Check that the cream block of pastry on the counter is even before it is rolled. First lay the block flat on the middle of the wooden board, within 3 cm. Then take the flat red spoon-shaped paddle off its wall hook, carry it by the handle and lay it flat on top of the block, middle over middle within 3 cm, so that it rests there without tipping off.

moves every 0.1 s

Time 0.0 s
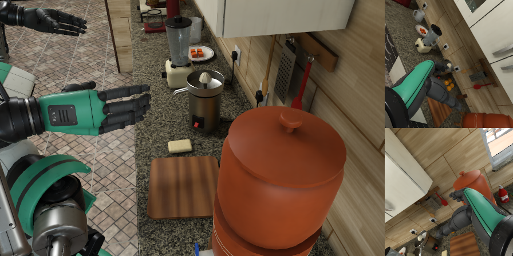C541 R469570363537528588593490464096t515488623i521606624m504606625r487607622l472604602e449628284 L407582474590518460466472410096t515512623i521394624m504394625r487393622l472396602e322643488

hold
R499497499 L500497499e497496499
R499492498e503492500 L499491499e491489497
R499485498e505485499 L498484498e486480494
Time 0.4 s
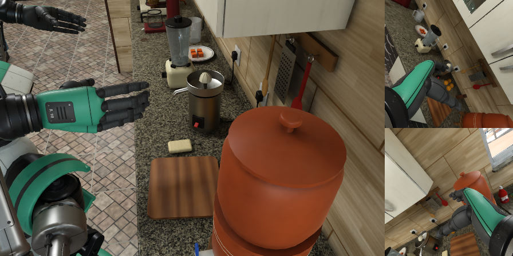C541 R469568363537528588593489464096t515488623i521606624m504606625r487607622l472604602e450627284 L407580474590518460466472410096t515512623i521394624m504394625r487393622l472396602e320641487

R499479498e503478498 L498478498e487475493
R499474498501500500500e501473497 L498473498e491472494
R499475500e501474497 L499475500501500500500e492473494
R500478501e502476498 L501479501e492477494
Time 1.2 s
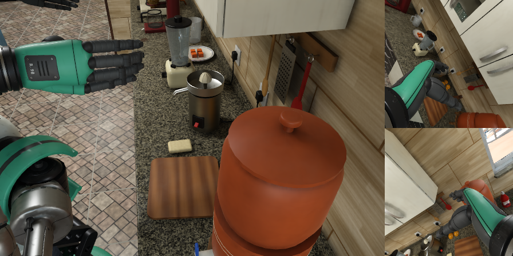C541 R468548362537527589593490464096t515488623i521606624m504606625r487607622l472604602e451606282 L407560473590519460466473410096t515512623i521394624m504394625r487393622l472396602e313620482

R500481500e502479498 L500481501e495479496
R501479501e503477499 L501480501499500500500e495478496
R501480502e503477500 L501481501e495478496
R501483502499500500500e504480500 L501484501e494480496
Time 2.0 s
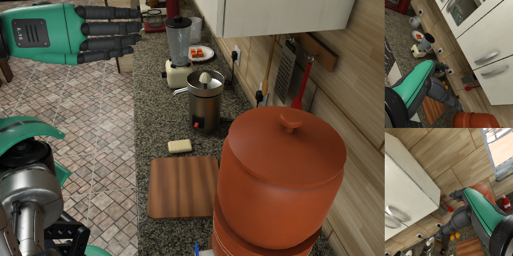C541 R469538363537528588593489464096t515488623i521606624m504606625r487607622l472604602e454593282 L407550474590518460466472410096t515512623i521394624m504394625r487393622l472396602e309606479

hold
hold
R500499500
R501499502
R502499506498498499500
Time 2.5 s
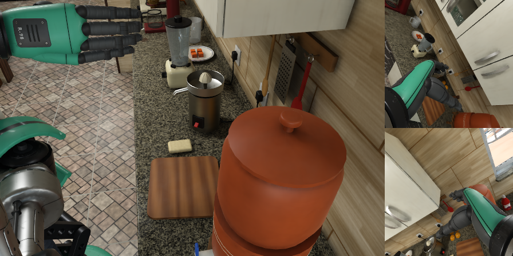C541 R469538363537528588593489464096t515488623i521606624m504606625r487607622l472604602e454593282 L407550474590518460466472410096t515512623i521394624m504394625r487393622l472396602e309606479

R505499513495496497500
R508499521492494495500
R511501528490492493500e515494510
R512503535489490491500e520495514
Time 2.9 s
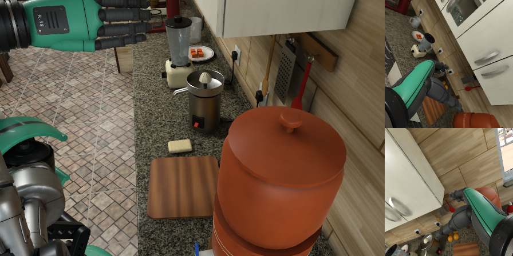C541 R472538372532536588594479474096t515488623i521606624m504606625r487607622l472604602e458590285 L407550474590518460466472410096t515512623i521394624m504394625r487393622l472396602e309606479

R514506541487488489500e521495516
R516510546486486488500e523497518
R517514550486485487500e526499521
R516520553485484485500e528503524
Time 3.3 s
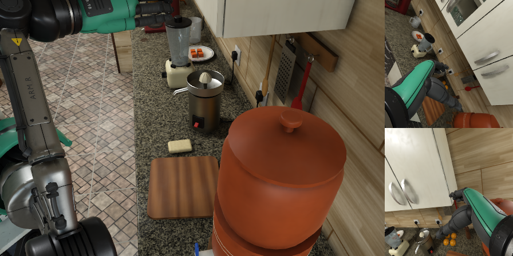C541 R478543391522550584592460500096t515488623i521606624m504606625r487607622l472604602e468588292 L407550474590518460466472410096t515512623i521394624m504394625r487393622l472396602e309606479

R516526554486482484500e527509524
R516532554487481483500e527515526
R515537553488481482500e527521526
R513543550489482482500e524525525
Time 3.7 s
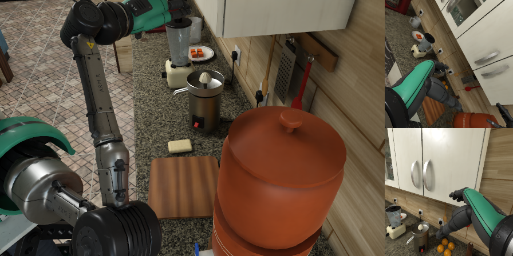C541 R485558414513563576574443535096t515488623i521606624m504606625r487607622l472604602e479593303 L407550474590518460466472410096t515512623i521394624m504394625r487393622l472396602e309606479

R511547546491483482500e519530521
R510550541493483482500e516535519
R508553535495484482500e511539516 Le500501500
R506555530497486483500e506540512
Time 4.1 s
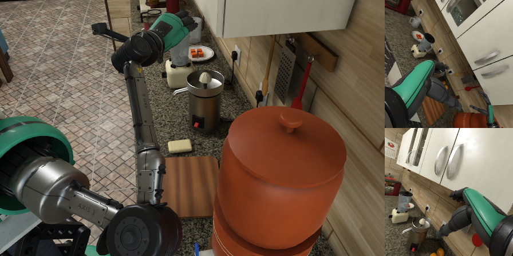C541 R489580432512569571545432558096t515488623i521606624m504606625r487607622l472604602e486606311 L407550474590518460466472410096t515512623i521394624m504394625r487393622l472396602e309606479

R505555524498488484500e501539507
R503552517499490484500e496537503
R501551512499491485500
R500547508500493486500
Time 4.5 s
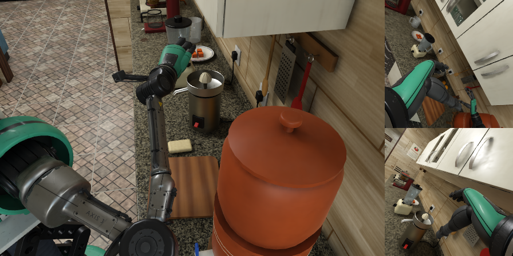C541 R491603441517568572518426565096t515488623i521606624m504606625r487607622l472604602e485622312 L407550474590518460466472410096t515512623i521394624m504394625r487393622l472396602e309606479

R500543504500495487500
R499538502500496489500
R499532500500496490500
R499527498500497492500
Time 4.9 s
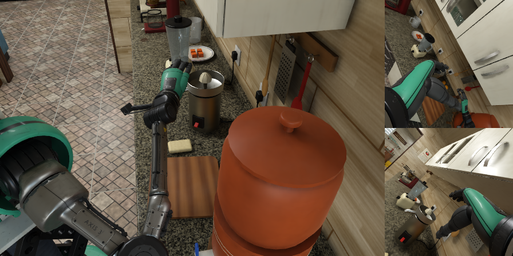C541 R491620442523564574499424565096t515488623i521606624m504606625r487607622l472604602e480632310 L407550474590518460466472410096t515512623i521394624m504394625r487393622l472396602e309606479

R498521498500499494500
R498514498500499495500
R499507499
R500503499500500499500
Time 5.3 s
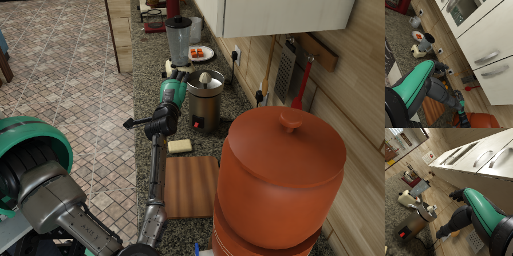C541 R490626441527561574492424565096t515488623i521606624m504606625r487607622l472604602e477635308 L407550474590518460466472410096t515512623i521394624m504394625r487393622l472396602e309606479

hold
hold
hold
hold
R501510500500500497500
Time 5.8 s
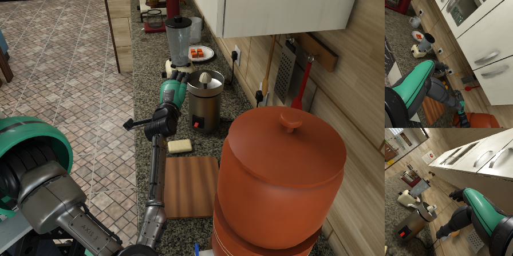C541 R490627441527561574492424565096t515488623i521606624m504606625r487607622l472604602e477636308 L407550474590518460466472410096t515512623i521394624m504394625r487393622l472396602e309606479

R501522500500500493500t500501500r500499500l500499500
R501535501500500488500t500505502i500497501m500498500
R500545502500501485500t500502501i500498501r500498500l500499501
R498551505499503485500m500498500
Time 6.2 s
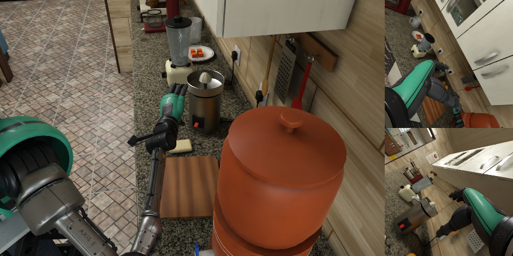C541 R491641441537556574481427565096t515491624i521604625m504605625r488605622l472603602e471644307 L407550474590518460466472410096t515512623i521394624m504394625r487393622l472396602e309606479

R494553508497506485500i500499500m500498500r500498500l500499501
R491552512496508485500
R489551516495510486500t500501500i500499500m500498500r500498500
R487550520493511488500i500502499l500499501
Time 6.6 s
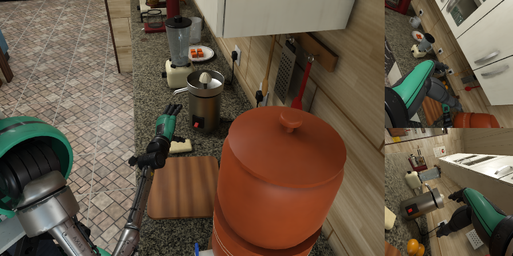C541 R489663446557549566473435571095t515491624i521598626m504603625r488603622l472602603e453665315 L407550474590518460466472410096t515512623i521394624m504394625r487393622l472396602e309606479

R486548522491511489500t500502500i500503499m500498500r500498500l500498501
R487544524489511491500t500505501i500505499m500499500
R488541525487511493500t500509502i500502499m500498500
R490537526484509495500t500501500i500502499r500499500
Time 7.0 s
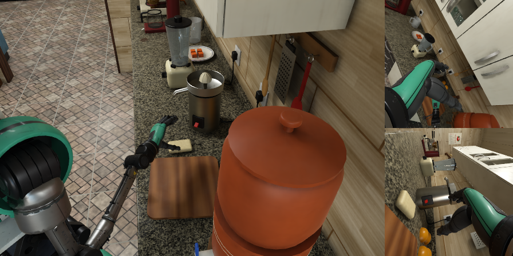C541 R484683456573549547478452585090t515496625i521600626m504601625r488601622l472600604e430678333 L407550474590518460466472410096t515512623i521394624m504394625r487393622l472396602e309606479

R492532527483506497500e492507537
R495526526483504499500t500496499e517501531
R499522523482502501500e532497528
R502517520483500502500e536492527
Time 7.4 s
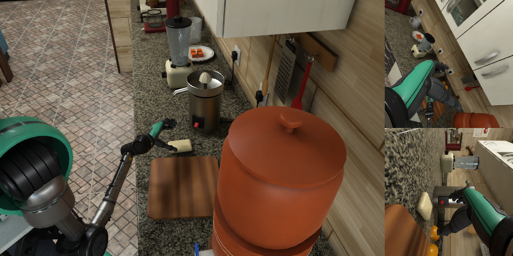C541 R482695467578556528483476596091t515494624i521600626m504600625r488601622l472600604e434679348 L407550474590518460466472410096t515512623i521394624m504394625r487393622l472396602e309606479

R503515517485499503500e534490525
R502509512488499503500e526491520
R501506507492499502500e518493513
R501502503496499501500
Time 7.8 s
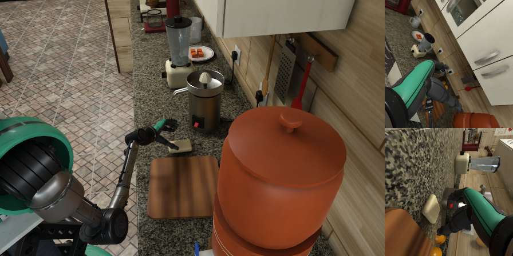C541 R483701472576563517483494598092t515494624i521600625m504600625r488601622l472600604e445676356 L407550474590518460466472410096t515512623i521394624m504394625r487393622l472396602e309606479

hold
R500500500500500501500
hold
R500501500t500501500i500498500m500498500r500498500l500501500
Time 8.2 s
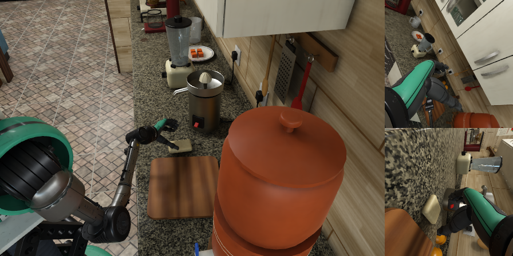C541 R483701472575563517482495598092t515494624i521600625m504600625r488601622l472600604e446675357 L407550474590518460466472410096t515512623i521394624m504394625r487393622l472396602e309606479

R503508501t500505501l500499501
R506516502t500503500m500498500l500501500
R507519503501500500500t500503500r500498500l500497502
R506520502t500508501i500496501m500498500r500496500l500496502
